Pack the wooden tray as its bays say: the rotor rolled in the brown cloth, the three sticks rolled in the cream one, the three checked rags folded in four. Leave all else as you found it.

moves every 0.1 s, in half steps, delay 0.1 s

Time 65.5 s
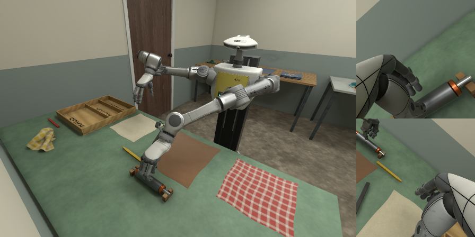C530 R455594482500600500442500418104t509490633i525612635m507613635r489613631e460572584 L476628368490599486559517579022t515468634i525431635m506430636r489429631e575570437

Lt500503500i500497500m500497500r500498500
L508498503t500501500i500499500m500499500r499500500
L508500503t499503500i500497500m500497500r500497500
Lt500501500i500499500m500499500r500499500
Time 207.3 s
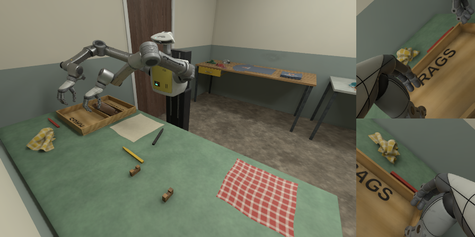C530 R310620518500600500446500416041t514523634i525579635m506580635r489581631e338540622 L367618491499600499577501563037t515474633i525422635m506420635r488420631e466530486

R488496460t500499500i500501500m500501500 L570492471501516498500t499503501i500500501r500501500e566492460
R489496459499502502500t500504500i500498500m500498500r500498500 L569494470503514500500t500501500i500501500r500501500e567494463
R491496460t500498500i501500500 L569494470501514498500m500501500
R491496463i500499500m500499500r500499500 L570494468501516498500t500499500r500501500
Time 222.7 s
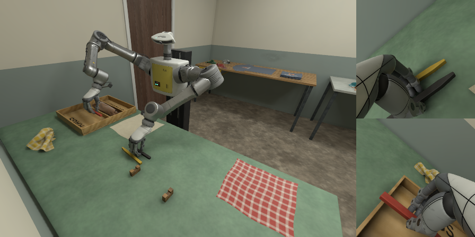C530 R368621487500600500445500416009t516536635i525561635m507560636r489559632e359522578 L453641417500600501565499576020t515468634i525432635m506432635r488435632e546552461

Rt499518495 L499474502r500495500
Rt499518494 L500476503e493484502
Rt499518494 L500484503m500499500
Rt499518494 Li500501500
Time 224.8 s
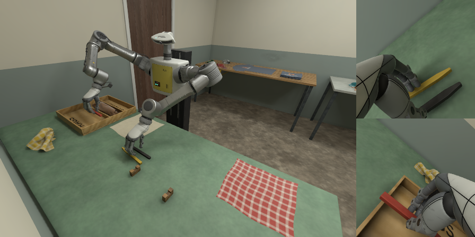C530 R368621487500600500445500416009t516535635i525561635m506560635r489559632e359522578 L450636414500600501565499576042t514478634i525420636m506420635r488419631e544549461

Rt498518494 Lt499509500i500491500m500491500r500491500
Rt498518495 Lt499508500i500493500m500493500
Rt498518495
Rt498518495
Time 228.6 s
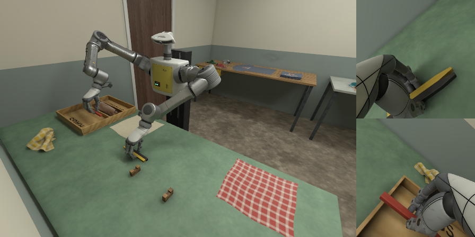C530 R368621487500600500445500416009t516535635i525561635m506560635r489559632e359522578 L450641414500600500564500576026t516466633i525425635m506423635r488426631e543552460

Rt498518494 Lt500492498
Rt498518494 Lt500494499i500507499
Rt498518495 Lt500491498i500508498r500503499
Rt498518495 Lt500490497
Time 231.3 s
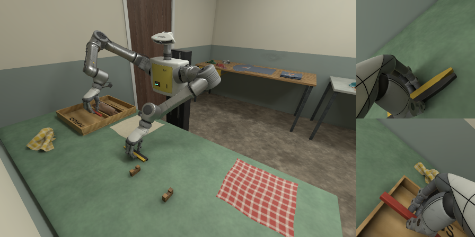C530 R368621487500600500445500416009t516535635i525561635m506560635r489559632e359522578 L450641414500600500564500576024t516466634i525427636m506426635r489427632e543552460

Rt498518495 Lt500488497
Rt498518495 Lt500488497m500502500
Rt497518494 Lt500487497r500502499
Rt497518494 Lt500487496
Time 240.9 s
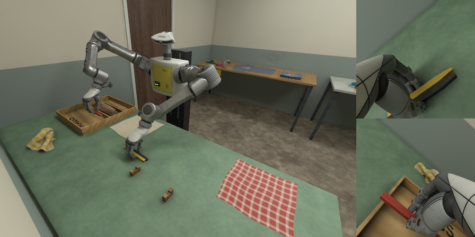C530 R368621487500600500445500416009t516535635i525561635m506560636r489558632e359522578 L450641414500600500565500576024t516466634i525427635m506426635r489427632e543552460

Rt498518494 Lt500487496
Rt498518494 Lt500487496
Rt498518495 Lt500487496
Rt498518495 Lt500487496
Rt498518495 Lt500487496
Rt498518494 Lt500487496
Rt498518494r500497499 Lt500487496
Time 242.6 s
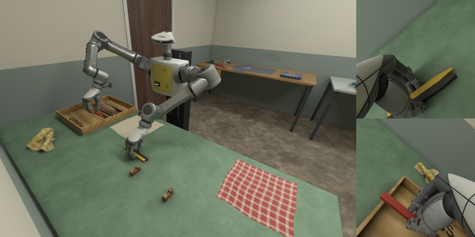C530 R368621487500600500445500416009t516535635i525561635m506560635r489558632e359522578 L450641414500600500565500576024t516466634i525427635m506426635r489427632e543552460

Rt498518494 Lt500487496
Rt498518494 Lt500487496
Rt498518494 Lt500487496
Rt498518494 Lt500487496
Rt498518495 Lt500487496
Rt498518495 Lt500487496
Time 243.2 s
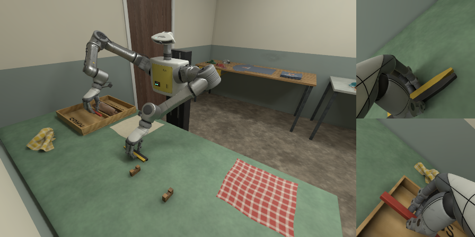C530 R368621487500600500445500416009t516535635i525561635m506560635r489558632e359522578 L450641414500600500565500576024t516466634i525427635m506426635r489427632e543552460

Rt498518495 Lt500487496
Rt498518494 Lt500487496
Rt498518494 Lt500487496
Rt498518494 Lt500487496
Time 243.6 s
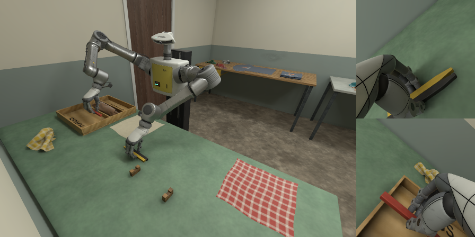C530 R368621487500600500445500416009t516535635i525561635m506560635r489558632e359522578 L450641414500600500565500576024t516466634i525427635m506426635r489427632e543552460

Rt498518494 Lt500487496
Rt498518494 Lt500487496
Rt498518494 Lt500487496
Rt498518495 Lt500487496
Rt498518495 Lt500487496
Rt498518495 Lt500487496
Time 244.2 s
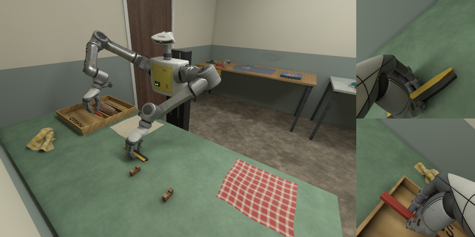C530 R368621487500600500445500416009t516535635i525561635m506560635r489558632e359522578 L450641414500600500565500576024t516466634i525427635m506426635r489427632e543552460

Rt498518494 Lt500487496
Rt498518494 Lt501486496
Rt498518494 Lt501486496
Rt498518494 Lt501487496
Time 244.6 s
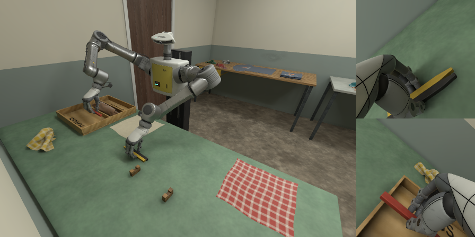C530 R368621487500600500445500416009t516535635i525561635m506560635r489558632e359522578 L450641414500600500565500576024t516466634i525427636m506426635r489427632e543552460

Rt498518494 Lt501487496
Rt498518495 Lt501487496
Rt498518495 Lt501486496
Rt498518495 Lt501486496
Rt498518494 Lt501487496
Rt498518494 Lt501487496
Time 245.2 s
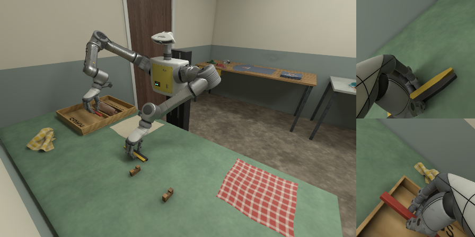C530 R368621487500600500445500416009t516535635i525561635m506560635r489558632e359522578 L450641414500600500565500576024t516466634i525427636m506426635r489427632e543552460

Rt498518494 Lt501487496
Rt498518494 Lt501486496
Rt498518494 Lt501486496
Rt498518495 Lt501486496
Rt498518495 Lt501487496
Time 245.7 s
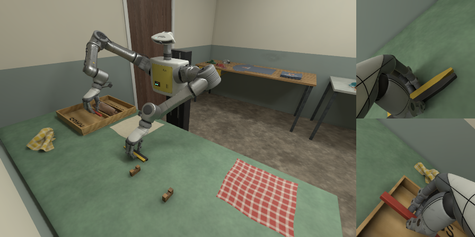C530 R368621487500600500445500416009t516535635i525561635m506560635r489558632e359522578 L450641414500600500565500576024t516466634i525427636m506426635r489427632e543552460

Rt498518495 Lt501487496i499510498
Rt498518494 Lt501486496
Rt497518494 Lt501486496
Rt497518494 Lt501486496
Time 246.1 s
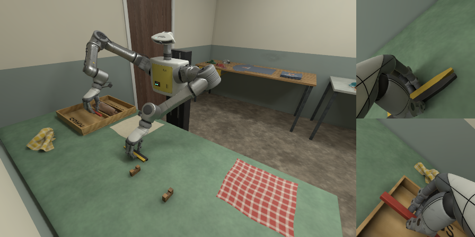C530 R368621487500600500445500416009t516535635i525561635m506560635r489558632e359522578 L450641414500600500564500576024t516466634i525427636m506426635r489427632e543552460

Rt497518494 Lt501486496
Rt497518494 Lt501486496
Rt497518494 Lt501486496
Rt497518495 Lt501486496
Rt497518495 Lt501486496
Rt497518495 Lt501486496
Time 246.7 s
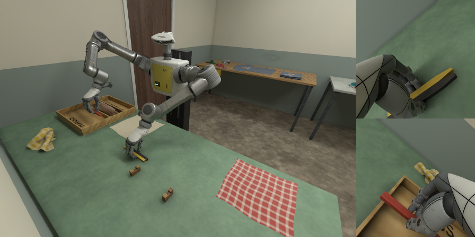C530 R368621487500600500445500416009t516535635i525561635m506560635r489558632e359522578 L450641414500600500564500576024t516466634i525427636m506426635r489427632e543552460

Rt497518494 Lt501486496
Rt497518494 Lt501486496
Rt497518494 Lt501486496
Rt497518494 L500500503t501486496
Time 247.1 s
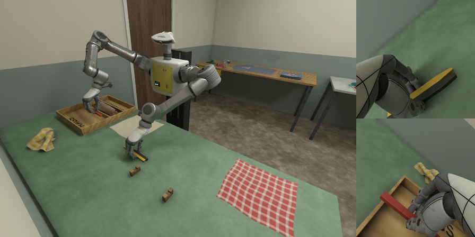C530 R368621487500600500445500416009t516535635i525561635m506560635r489558632e359522578 L450641414500600500564500576024t516466634i525427636m506426635r489427632e543552460

Rt497518494 L500496503t501486496
Rt497518495 L500492503t501486496
Rt497518495 L500488503t501486496i499510497
Rt497518495 L499484504t501486496r499502500
Rt497518494 L498482506t501486496
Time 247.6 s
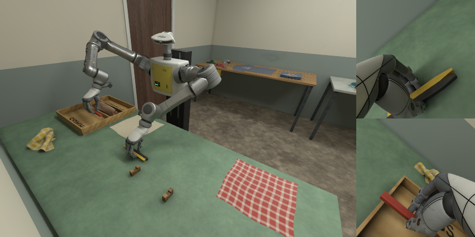C530 R368621487500600500445500416009t516535635i525561635m506560635r489558632e359522578 L450640414500600501564499576024t516466634i525427636m506426635r489427632e543552460

Rt497518494 L498480509t501486496r500503499
Rt497518494 L499478512t501486496
Rt497518494 L500480510t501486496e493486502
Rt497518494 L500488507t501486496
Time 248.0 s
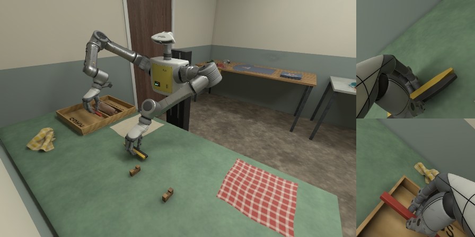C530 R368621487500600500445500416009t516535635i525561635m506560635r489558632e359522578 L450636415500600500565500576024t516466634i525427635m506426635r488427632e544550461

Rt497518495 Lt501486496r500502500
Rt497518495 Lt501486496
Rt497518495 Lt501486496
Rt497518494 Lt501486496r500503499
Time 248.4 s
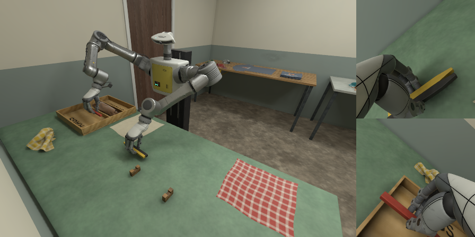C530 R368621487500600500445500416009t516535635i525561635m506560635r489558632e359522578 L450636416500600500564499576024t516466634i525427635m506426635r488427632e544548461

Rt497518494 Lt501486496r500504499
Rt497518494 Lt501486496
Rt497518494 Lt501486496r500503499
Rt497518494 Lt501486496
Rt497518495i499493498 Lt501486496
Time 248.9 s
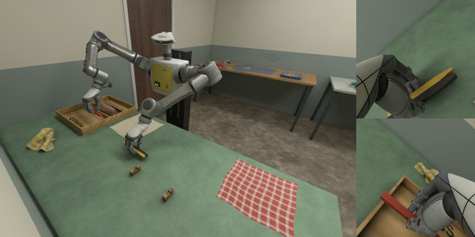C530 R368621487500600500445500416009t516535635i525561635m506560635r489558632e359522578 L450636416500600500565499576024t516466634i525427635m506426635r488427632e544548461

Rt497518495 Lt501486496
Rt497518494 Lt501486496
Rt497518494 Lt501486496
Rt497518494 Lt501486496
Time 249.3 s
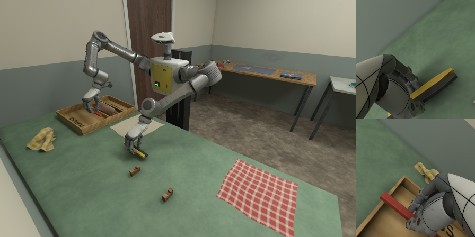C530 R368621487500600500445500416009t516535635i525561636m506560636r489558632e359522578 L449636416500600500565499576024t516466634i525427635m506426635r488427632e544548461

Rt497518494i499492497 Lt501486496
Rt497518494 Lt501486496
Rt497518494 Lt501486496
Rt497518494i499493497 Lt501486496
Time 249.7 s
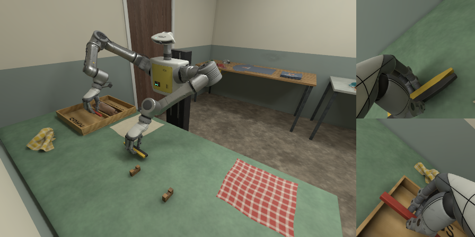C530 R368621487500600500445500416009t516535635i525561635m506560635r489558632e359522578 L450636416500600500565499576024t516466634i525427635m506426635r488427632e544548461

Rt497518494 Lt501486496
Rt497518495 Lt501486496
Rt497518495 Lt501486496
Rt497518495 Lt501486496
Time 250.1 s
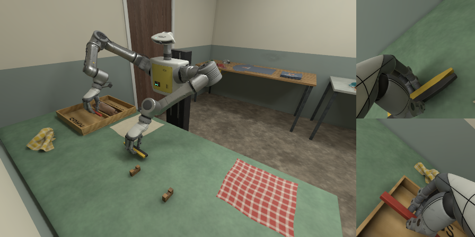C530 R368621487500600500445500416009t516535635i525561635m506560635r489558632e359522578 L450636416500600500565499576024t516466634i525427635m506426635r488427632e544548461

Rt497518495 Lt501486496
Rt497518495 Lt501486496
Rt497518494 Lt501486496
Rt497518494 Lt501486496
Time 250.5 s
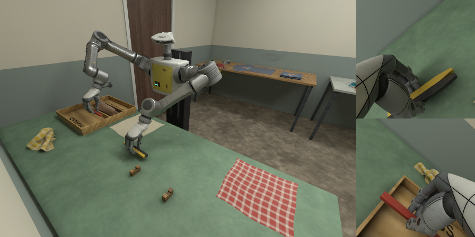C530 R368621487500600500445500416009t516535636i525561635m506560635r489558632e359522578 L450636416500600500565499576024t516466634i525427635m506426635r488427632e544548461

Rt497518494 Lt501486496
Rt497518495 Lt501486496
Rt497518495r500497498 Lt501486496
Rt497518495 Lt501486496
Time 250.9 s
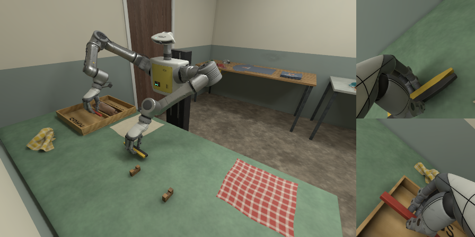C530 R368621487500600500445500416009t516535635i525561635m506560635r489558632e359522578 L450636416500600500565499576024t516466634i525427635m506426635r488427632e544548461

Rt497518494r500497499 Lt501486496
Rt497519494r500498499 Lt501486496
Rt497518494 Lt501486496
Rt497518494 Lt501486496
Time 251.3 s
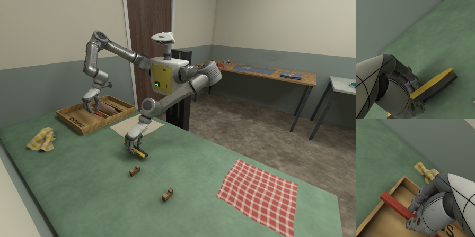C530 R368621487500600500445500416009t516535635i525561635m506560635r488558631e359522578 L450636416500600500565499576024t516466634i525427635m506426635r488427632e544548461

Rt497518494 Lt501486496
Rt497518495r500498499 Lt501486496
Rt497518495 Lt501486496
Rt497518495 Lt501486496
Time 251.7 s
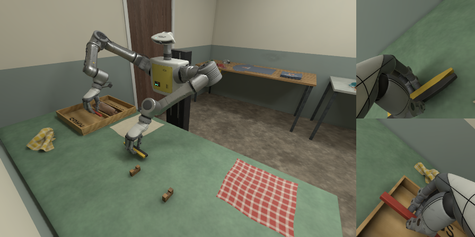C530 R368621487500600500445500416009t516535635i525561635m506560635r488558631e359522578 L450636416500600500565499576024t516466634i525427635m506426635r488427632e544548461

Rt497518494 Lt501486496
Rt497518494 Lt501486496
Rt497518494 Lt502486496 B499501500
Rt497518494 Lt502486496 B498503500
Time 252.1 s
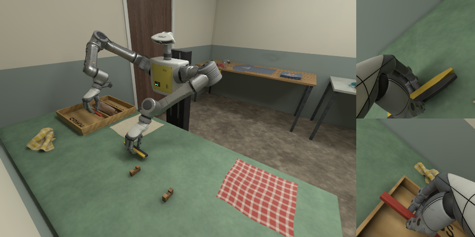C530 R368621487500600500445500416009t516535635i525561635m506560635r488558631e359522578 L450636416500600500565499576024t516466634i525427635m506426635r488427632e544548461

Rt497518494 Lt502486496 B497504500
Rt497518494 Lt502486496 B496505500
Rt497518495 Lt502486496 B495506499
Rt497518495 Lt502486496 B494507499
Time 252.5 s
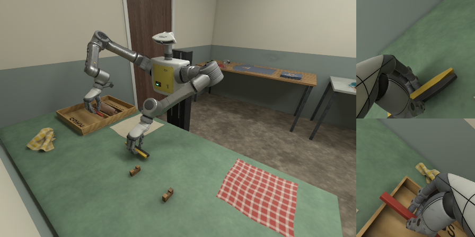C530 R370621487500600500445500416009t516535635i525561635m506560635r488558631e361522578 L452636416500600500565499576024t516466634i525427635m506426635r488427632e546548461

Rt497518494 Lt502486496 B494507499
Rt497518494r500499499 Lt502486496 B494507500
Rt497518494 Lt502486496 B494508500
Rt497518494m500493496 Lt502486496 B493508499
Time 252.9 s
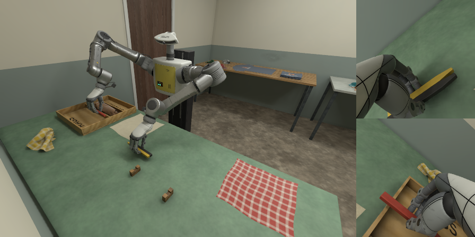C530 R374621487500600500445500417009t516535635i525561635m506560636r488559631e365522578 L455636416500600500565500576024t516466634i525427635m506426635r488427632e549548461

Rt497518494 Lt502486496 B493508499
Rt497518495r500499500 Lt502486496 B494508500
Rt497518495 Lt502486496 B495507500
Rt497518495 Lt502486496 B495506499
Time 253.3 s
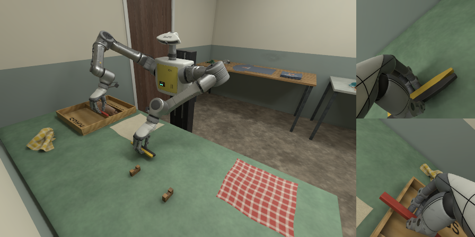C530 R378621488500600500445500417009t516535635i525561635m507560635r488559631e369522579 L460636416500600500565500576024t516466634i525427635m506426635r488427632e553548461

Rt497518495 Lt502486496 B495505499
Rt497518494 Lt502486496 B496504500
Rt497518494 Lt502486496 B498503500
Rt497518494 Lt502486496 B499502500
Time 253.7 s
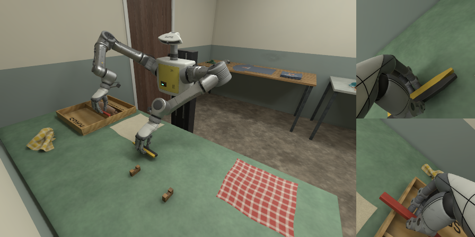C530 R381621488500600500445500417009t516535635i525561635m507560635r488559631e372522579 L462636417500600500565500576024t516466634i525427635m506426635r488427632e556548462

Rt497518495 Lt502486496
Rt497518495 Lt502486496 B499501500
Rt497518495 Lt502486496 B498502500
Rt497518494 Lt502486496 B497503500
